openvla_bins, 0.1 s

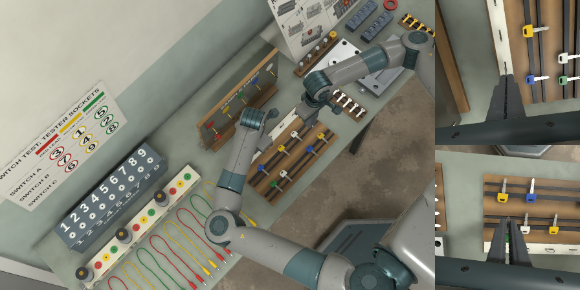R 324 -78 1849, 8 41 91, -75 62 -21, 6. L 129 15 1847, 8 35 93, 71 64 -30, 1. Base. Camera 1813, -8 -34 -94

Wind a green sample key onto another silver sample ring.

127 124 117 111 134 143 0 129 124 108 128 128 128 0 128 128 128
